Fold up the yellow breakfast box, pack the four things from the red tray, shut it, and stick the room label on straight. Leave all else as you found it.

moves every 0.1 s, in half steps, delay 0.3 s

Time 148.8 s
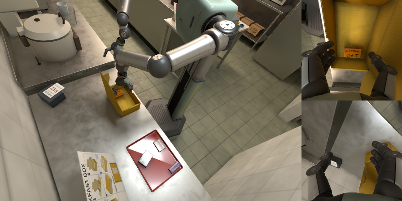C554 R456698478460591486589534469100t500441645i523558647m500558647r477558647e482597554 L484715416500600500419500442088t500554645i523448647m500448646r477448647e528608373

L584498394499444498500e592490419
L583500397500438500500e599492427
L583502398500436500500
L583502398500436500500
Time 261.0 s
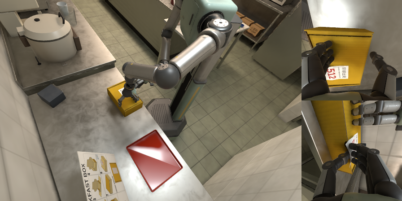C554 R501723437426535443473406478000t500490645i523502645m500505646r477504646e562673548 L492720400492600494421490440096t500558645i523444647m500444647r477444647e534605356

R500490500t500507497i500499500
R497490499
R497490499
R497488499m500492497 Lm500499500r500496499
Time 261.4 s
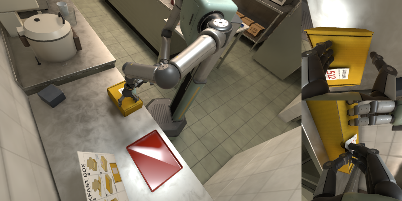C554 R500720436426534443473406479000t500493644i523501644m500506646r477502645e561672548 L492720400492600494421490440096t500558645i523444647m500444647r477444647e534605356

R497488499
R497490499
R497490499 Lm500499500r500500501
R497490499 Lr500502501
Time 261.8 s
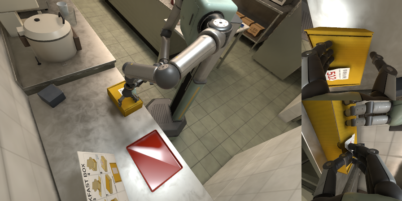C554 R499718436425534443473406479000t500493644i523500644m500506647r477502645e560672548 L492720400492600494421490440096t500558645i523444647m500444647r477444647e534605356

R497490499m500491496r500499500 Lr500503501
R500490500 Lr500504500
R500492500 Li500499500
Lr500504500
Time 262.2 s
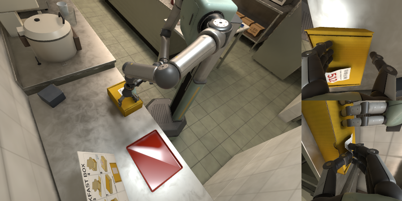C554 R498716435425534443473406479000t500493644i523500644m500506647r477502645e559672548 L492720400492600494421490440095t500558645i523445647m500445647r477441646e534605356

Lm500498500r500503500
hold
hold
R501498502 Lr500500501
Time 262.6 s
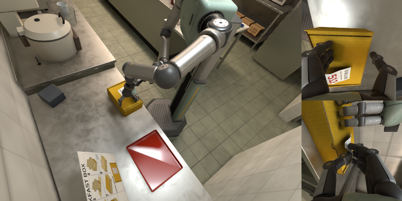C554 R498715435425534443473406479000t500493644i523500644m500506647r477502646e559672548 L492720400492600494421490440095t500557645i523445647m500445647r477444646e534605356

R501496502 Lm500498500r500499500
R500494500
R497492499 Lm500498500r500499500
R497490499
R497488499
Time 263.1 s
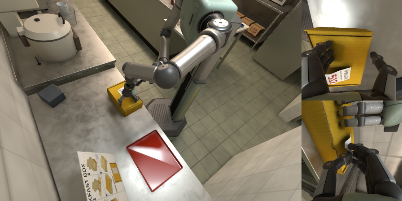C554 R498715435425534443473406479000t500493644i523500644m500506647r477502646e559672548 L492720400492600494421490440095t500558645i523444647m500444647r477445646e534605356

R497488499i500499500m500490496 Lr500498500
R497488497
R497488497 Lm500498500
R497488499
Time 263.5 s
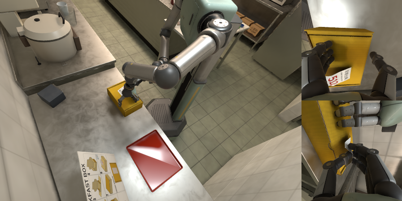C554 R497713434425534443473406479000t500493644i523500644m500506647r477502646e558672548 L492720400492600494421490440096t500558645i523444647m500444647r477445646e534605356

R497488499
R497490499 Lr500498501
R497488499
R497488499
